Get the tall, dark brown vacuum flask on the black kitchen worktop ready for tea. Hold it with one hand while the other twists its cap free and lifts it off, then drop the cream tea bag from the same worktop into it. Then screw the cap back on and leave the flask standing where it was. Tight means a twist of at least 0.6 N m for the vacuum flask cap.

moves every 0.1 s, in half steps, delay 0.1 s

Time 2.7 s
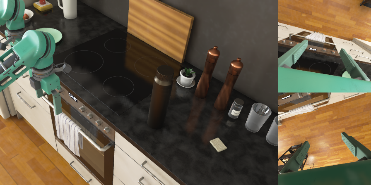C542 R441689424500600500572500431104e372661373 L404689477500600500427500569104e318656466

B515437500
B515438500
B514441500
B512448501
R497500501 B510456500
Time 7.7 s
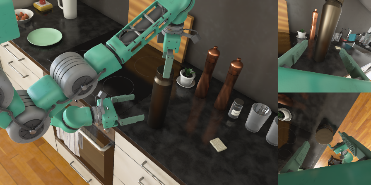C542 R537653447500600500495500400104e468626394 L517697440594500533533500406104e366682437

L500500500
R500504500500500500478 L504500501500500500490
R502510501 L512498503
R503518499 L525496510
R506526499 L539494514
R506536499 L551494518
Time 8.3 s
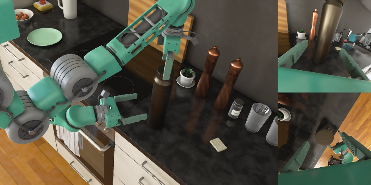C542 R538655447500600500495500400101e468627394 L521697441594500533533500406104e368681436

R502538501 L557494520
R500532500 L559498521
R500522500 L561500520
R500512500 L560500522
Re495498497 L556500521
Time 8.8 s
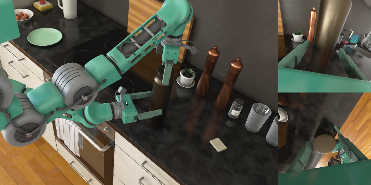C542 R538663447500600500495500400082e468635394 L536696446594500533533500406094e384673436

L545502516
L534502511
L520500506
hold
hold
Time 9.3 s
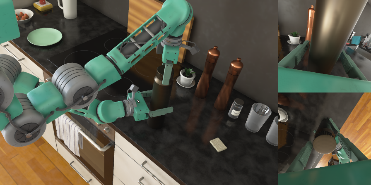C542 R538664447500600500495500400082e468635394 L546696449594500533533500406094e397663437

hold
hold
L500500500500500500460
R500502500 L500502500500500500460
L500502500500500500460
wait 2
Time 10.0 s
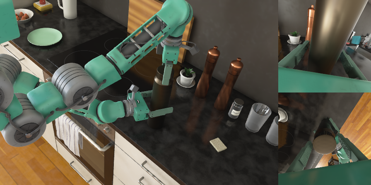C542 R538664447500600500495500400082e468635394 L545696449594500533533500406091e397663436

L500500500500500500460
L500500500500500500460
L498500499500500500460
L498500499500500500490
L500500500500500500490
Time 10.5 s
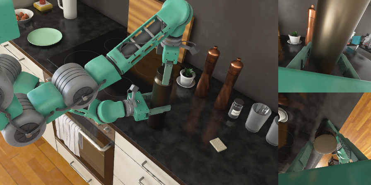C542 R538664447500600500495500400082e468635394 L545696450594500533533500406071e397663437

L500500500500500500490
hold
hold
hold
hold
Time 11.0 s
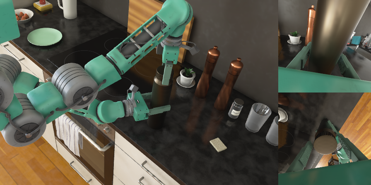C542 R538664447500600500495500400082e468635394 L545696450594500533533500406070e397663437

hold
R500500500500500500460
R500500500500500500460
R498500499500500500460
hold
hold
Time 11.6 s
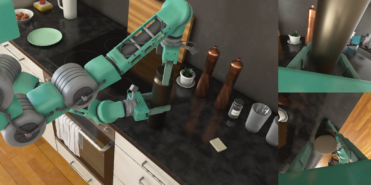C542 R538664447500600500495500400080e467635394 L545696450594500533533500406070e397663437

R500502500500500500460
R500502500500500500460
R500500500500500500460
R499500502500500500490
R499500502500500500490
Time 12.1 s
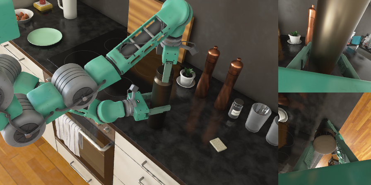C542 R538664447500600500495500400061e467635394 L545696450594500533533499406070e397663437

R499500502500500500490
hold
hold
hold
hold
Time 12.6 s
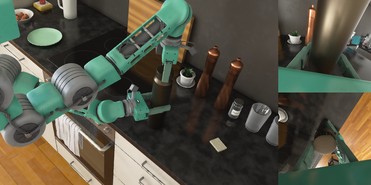C542 R538664447500600500495500400060e467635394 L545696450594500533533499406070e397663437

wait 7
R500500500500486500500
R500500500500472500500
R503500499500456500500e495482497
R502500501500440500500
R500500500500424500500e492476494
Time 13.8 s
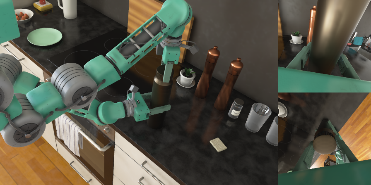C542 R538664447500600500513500401060e467632394 L545696450593500537537500407070e399661436

R500500500500412500500
R500500500500402500500
R500500500500396500500
R500500500500394500500e498496499
R500500500500392500500e500504500
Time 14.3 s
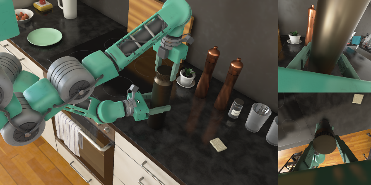C542 R538664447500600500584500445060e466628393 L545696450594500533533500406070e398661436

R500500500500392500500
R500500500501390498500e498500499
R500500500500390500500e500506500
R500500500500392500500e502506501
R500500500500392500500e500502500
